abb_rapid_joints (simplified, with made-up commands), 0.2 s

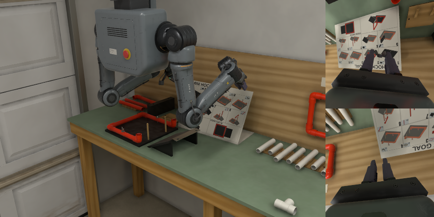R joints -1 2 16 129 -64 -76 54, 492 -265 323, 72 0 -70, 0 100 0, 20. L joints -11 1 -16 128 -19 -83 11, 428 86 262, 52 -22 -82, 39 92 0, 33. Torso joints 673. Base. Camera -1010 -1184 873, 66 66 -36, 70 -71 -4
T_ROB_R: MoveAbsJ [-0.7,1.7,15.9,129.0,-64.1,-76.1,53.7], v10, fine, tool0;
T_ROB_R: g_MoveTo 19.9;
T_ROB_L: MoveAbsJ [-10.8,0.8,-16.0,127.9,-18.5,-82.6,11.2], v10, fine, tool0;
T_ROB_L: g_MoveTo 32.7;
Set_torso [673.0];
Set_base [0.0,0.0,0.0];

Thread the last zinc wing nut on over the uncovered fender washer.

T_ROB_R: MoveAbsJ [-1.4,3.9,14.4,128.9,-62.2,-75.2,54.4], v150, fine, tool0;
T_ROB_L: MoveAbsJ [-10.8,1.5,-16.2,127.6,-18.8,-82.0,12.1], v150, fine, tool0;
T_ROB_L: g_MoveTo 29.9;
Set_torso [698.1];
Set_base [-0.2,0.0,0.0];
